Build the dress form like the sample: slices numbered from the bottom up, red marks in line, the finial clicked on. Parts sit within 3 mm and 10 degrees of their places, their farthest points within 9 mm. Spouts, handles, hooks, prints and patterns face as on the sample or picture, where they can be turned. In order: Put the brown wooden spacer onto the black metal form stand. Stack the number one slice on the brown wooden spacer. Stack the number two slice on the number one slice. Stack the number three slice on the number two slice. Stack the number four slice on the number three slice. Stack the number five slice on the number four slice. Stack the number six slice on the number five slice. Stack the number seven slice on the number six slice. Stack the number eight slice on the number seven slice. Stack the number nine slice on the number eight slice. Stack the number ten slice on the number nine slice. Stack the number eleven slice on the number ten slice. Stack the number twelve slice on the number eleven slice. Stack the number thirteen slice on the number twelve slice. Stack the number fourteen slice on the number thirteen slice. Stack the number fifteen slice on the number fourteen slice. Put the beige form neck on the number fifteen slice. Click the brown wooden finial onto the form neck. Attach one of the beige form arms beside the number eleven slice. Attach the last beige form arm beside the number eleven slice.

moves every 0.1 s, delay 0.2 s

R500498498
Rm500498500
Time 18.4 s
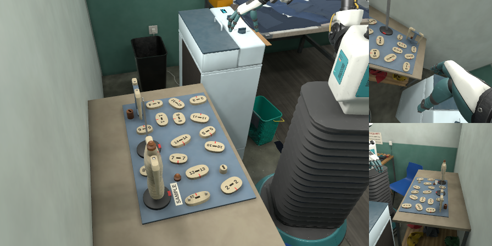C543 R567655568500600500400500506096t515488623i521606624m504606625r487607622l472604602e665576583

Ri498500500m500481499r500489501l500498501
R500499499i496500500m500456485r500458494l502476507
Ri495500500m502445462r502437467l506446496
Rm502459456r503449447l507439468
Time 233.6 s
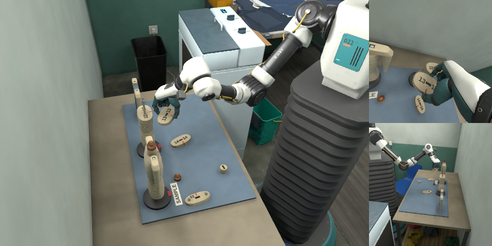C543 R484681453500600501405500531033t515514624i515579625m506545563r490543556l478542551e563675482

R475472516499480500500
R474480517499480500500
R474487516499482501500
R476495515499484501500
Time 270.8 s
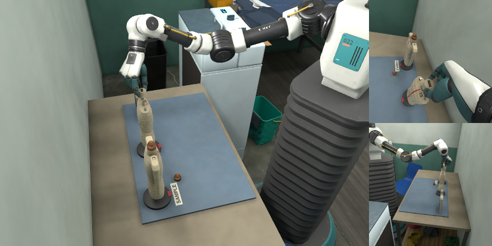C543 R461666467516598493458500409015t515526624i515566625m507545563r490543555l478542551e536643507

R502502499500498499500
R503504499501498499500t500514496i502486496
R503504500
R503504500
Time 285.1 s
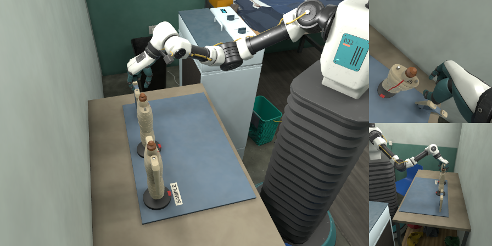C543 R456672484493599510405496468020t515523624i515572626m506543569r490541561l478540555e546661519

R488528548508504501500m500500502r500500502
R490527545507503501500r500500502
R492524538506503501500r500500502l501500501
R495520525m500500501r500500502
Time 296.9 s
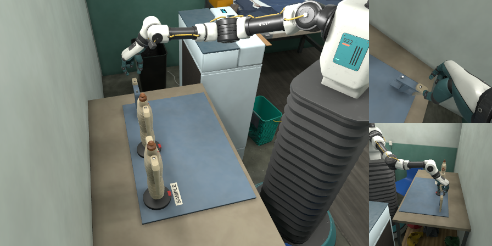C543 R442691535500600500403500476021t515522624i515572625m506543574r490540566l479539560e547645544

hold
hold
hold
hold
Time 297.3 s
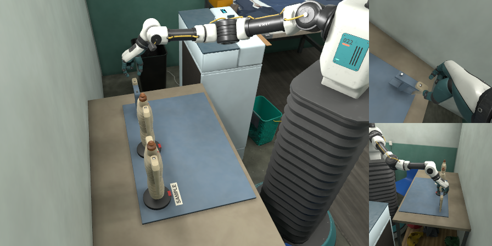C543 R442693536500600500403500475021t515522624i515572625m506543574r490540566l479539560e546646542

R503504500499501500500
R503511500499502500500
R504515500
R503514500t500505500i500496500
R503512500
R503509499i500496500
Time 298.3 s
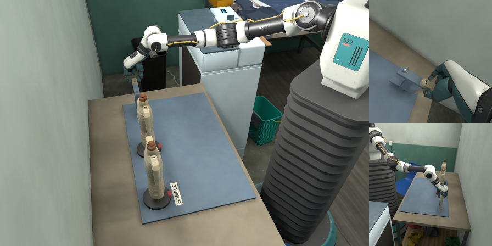C543 R442702536500600500403500477015t515526624i515568625m506543574r490540566l479539560e546649540

Rt501508498i501492498m500500497r500500497l501501498
Rt500501500i500499500m500500501r500500501l500501500
Rt500505499i500496499m500500499r500500499l500500499
R503497499t501510498i501491498m500500497r500500497l500500498
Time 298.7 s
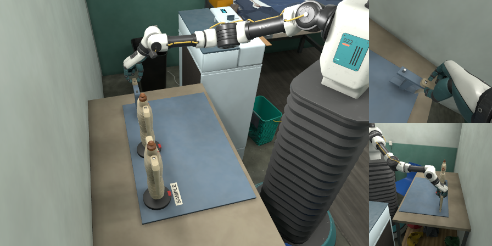C543 R442702536500600500403500477009t515530623i516564624m506544572r490540564l479539558e546649540

Rt501512497i501489497m500500497r500500497
Rm500500497r500500497l501501497
Rt501509498i501492498m500500497r500500497
Rt501506499i501495499l501501498
Rt500504499i500497499m500500497r500500497l500500498
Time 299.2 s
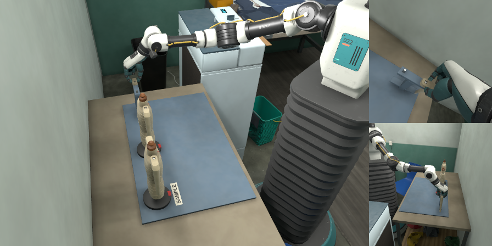C543 R442702536500600500403500477008t515531624i515563624m506544570r490540562l479540556e547649540

Rt501507498i501494498m500500497r500501498l500501498
R503498500t501512497i502489497
R503499500i502488497m500501498r500501499l500501498
Rm500501498r500501498
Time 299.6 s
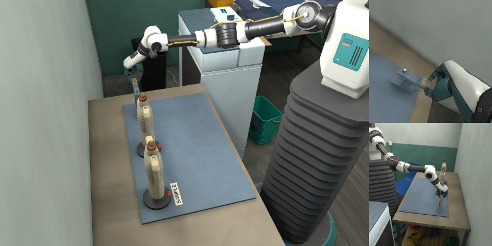C543 R442702536500600500403500477008t515531624i515564624m507544566r490540559l479541553e547649540

Rt501512496
Rr499501499
Rr499501499
hold
R502495499
R503489499
R502483499
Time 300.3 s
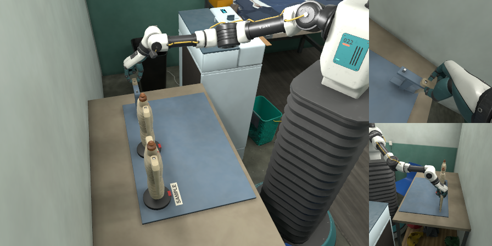C543 R442702536500600500403500477008t515531624i516563625m507545563r490542556l478542551e547649540

R503480500
R500479500501500500500
R496479501503500500500
R489480499505500501500
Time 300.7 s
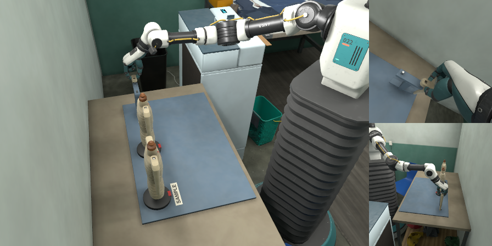C543 R442696536500600500403500477008t515531624i516563625m507545563r490542556l478542551e547647542

R485482494507499502500
R485482482508498502500
R490480469506498501500
R497477457503498501500
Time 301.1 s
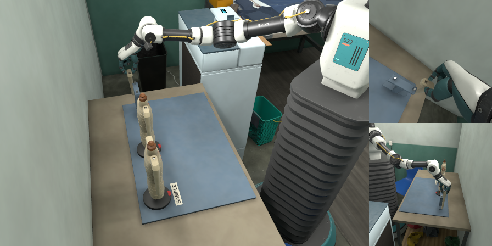C543 R437689536498600507403500476008t515531624i516563625m507545563r490542556l478542551e542645534

R505475450500499500500
R512477447498499500500
R518480447496499499500
R523483447496499499500
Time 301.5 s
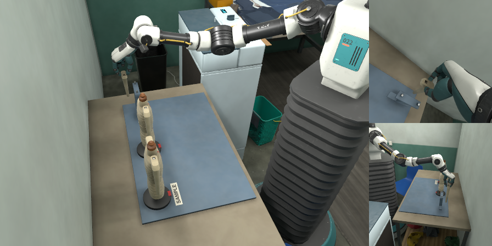C543 R435681519498599510403500474008t515531624i516563625m507545563r490542556l478542551e539645523

R527484449496500499500
R531483451496500499500
R533482453496500499500
R533484456497500499500
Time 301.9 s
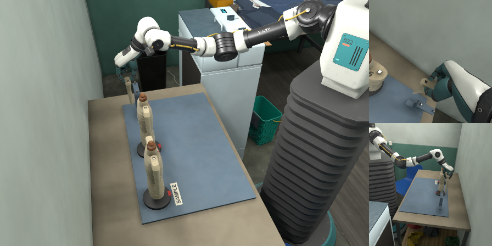C543 R444675498498600505404500473008t515532624i516563625m507545563r490542556l478542551e541652521

R531489460497500498500
R524497469
R516505479498500499500
R508508490
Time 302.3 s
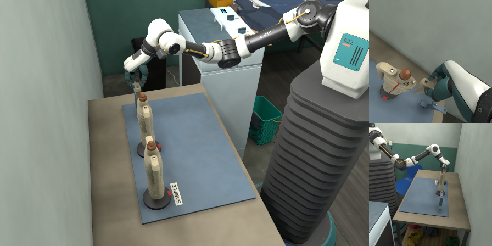C543 R456670481500600501404500473008t515532624i516563625m507545563r490542556l478542551e544658519

hold
hold
hold
R502497499
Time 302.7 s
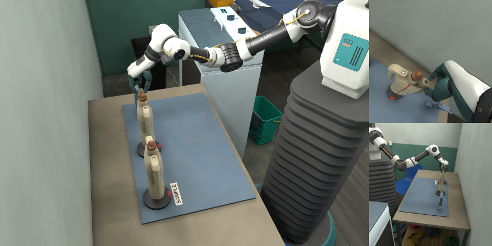C543 R459673477500600500404500474008t515532624i516563625m507545563r490542556l478542551e546661517

hold
R502498499500499500500
R501499500500497501500
R500500501500497501500
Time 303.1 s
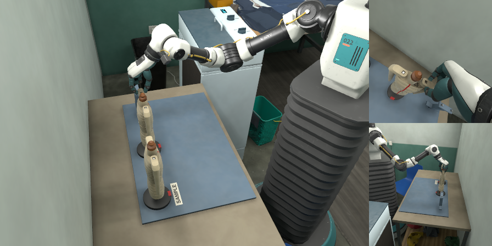C543 R459673477500600500404500474008t515532624i516563625m507545563r490542556l478542551e546661516

R500500501500497501500t501511497i502487496m500500499r500501499
R501501500500497501500
R501503499
R502504499
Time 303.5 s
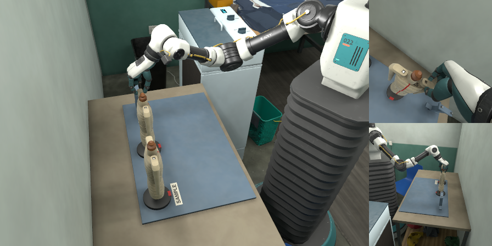C543 R458674477499600500405499470008t515531624i516563625m507545563r490543556l478542551e546661517

R502505500
R502505500
R502505500
R501504500
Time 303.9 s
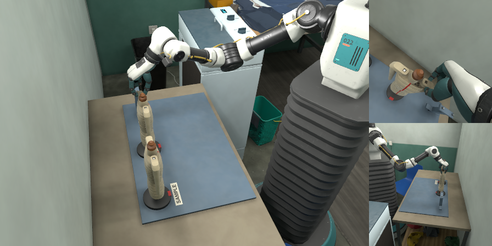C543 R458676477499600500405499468008t515531624i516563625m507545562r490543556l478542551e547661518

R501503500
hold
hold
R502499499501504500500
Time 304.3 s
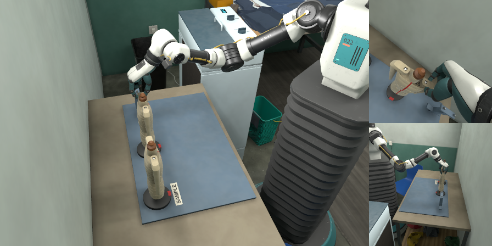C543 R458678477499600500405499468008t515531624i516563625m507545562r490543556l478542551e547662519

R502498499501508500500t500509498i501491497
R502498499500511500500t500507498i501493498
R502498499500512500500t501506499i501494499
R502498499500512500500t501505499i500495499m500500501r500500501
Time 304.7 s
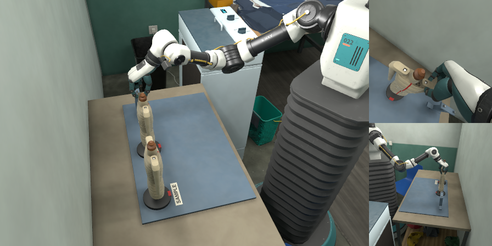C543 R458678477499600500404499473008t515531624i516563625m507545562r490543556l478542551e548663517

R502498499501511500500i500496499m500500502l500500501
R502498499501507499500t502504499r500499502
Rt501503499i500497499
R501498499500501500500t500501500i500499500m500500499r500500499
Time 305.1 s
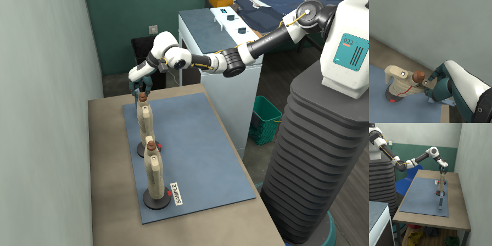C543 R458678477499600501401499490009t514530624i515563625m507545564r490543557l478542552e548664512

Rt500499500i500501500l500500499
Rt500497500i500503500
Rt500495500i500505500
Rt501493500i500507500m500500502r500499504l501499503
Rt501495500m500500506
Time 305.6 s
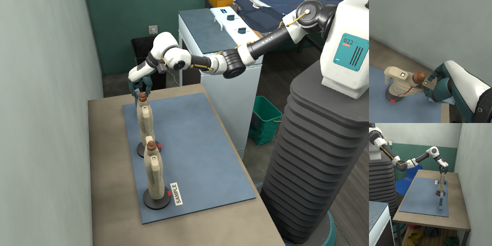C543 R458678477500600501400500491012t513528624i515564625m507545563r490542556l478542551e548664511

Rm499501507r500499507l501498506
Rm499500506r500499505
Rm500499505r500499505l500500503
Rm500500502r500500502l500500502
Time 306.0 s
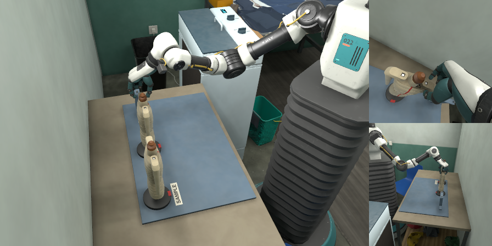C543 R458678477500600501400500491021t514522624i515571625m507545568r490541561l478540555e548665511

Rt501500500m500500502r500500502
Rm500500502
Rl501500501
hold
hold
